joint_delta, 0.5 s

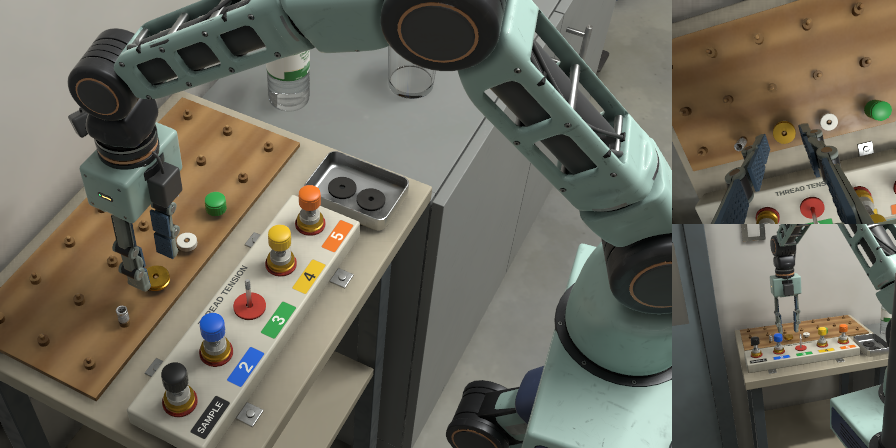R joints -18 35 -13 89 9 57 10, 565 83 59, 0 0 -100, -13 -99 0, 44. Torso joints 310. Camera 115 690 961, 22 -62 -76, -94 -35 1

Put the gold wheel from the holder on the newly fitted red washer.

R501505502508502484498500
